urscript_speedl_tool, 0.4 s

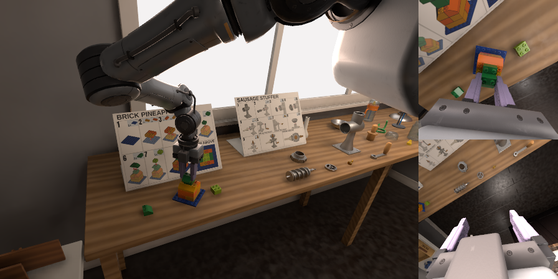R 663 50 793, 0 100 0, 100 0 9, 94. L -52 490 662, 0 100 0, 94 0 -35, 30. Base. Camera 595, 2 46 89, 100 -5 0

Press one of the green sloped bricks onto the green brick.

speedl(in_tool([0.000, 0.000, 0.000, 0.00, 0.00, 0.00]), a=5) # right
rq_move(0) # right
speedl(in_tool([-0.003, 0.003, 0.012, 0.00, 0.00, 0.00]), a=5) # left
rq_move(255) # left
set_base([0.000, 0.000, 0.000])
